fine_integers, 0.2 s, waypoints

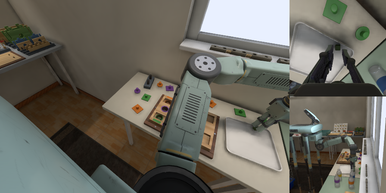R 725 -264 48, 0 0 -100, 60 -80 0, 25. Base. Camera 223 43 514, 58 37 -73, 54 -84 0
72479,-26382,4789,-29786,-9970,43,2467,0,0,0

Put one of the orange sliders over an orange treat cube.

72565,-26330,3837,-29826,-9839,46,2467,-4,0,0
